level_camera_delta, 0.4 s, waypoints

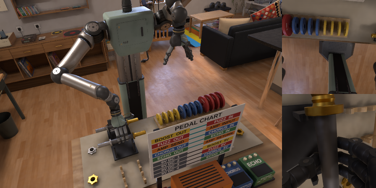R -174 847 741, 15 90 -42, 28 -45 -85, 16, tips 0 -17 144, 23 16 145, 0 16 146, -23 16 146. L 164 482 968, 0 100 0, -95 0 -32, 126, tips 0 76 145, 23 -74 147, 0 -74 147, -23 -74 147. Base. Camera 980, -5 59 81, 100 8 0

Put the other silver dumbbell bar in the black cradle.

R502520501500499500485t500523489i500490496m500490497r500489496 L500500500 B500500500
